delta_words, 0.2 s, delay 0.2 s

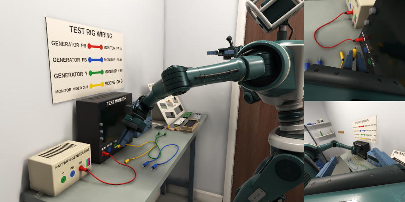R 381 -39 1290, -83 7 -56, -56 0 83, 110. L -126 353 869, -50 75 -42, -65 0 76, 11. Base. Camera 427, 0 19 98, 100 -1 0

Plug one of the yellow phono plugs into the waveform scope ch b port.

R right 0 L right 48 up 90 away 44 cw 15 close 11 B500500500
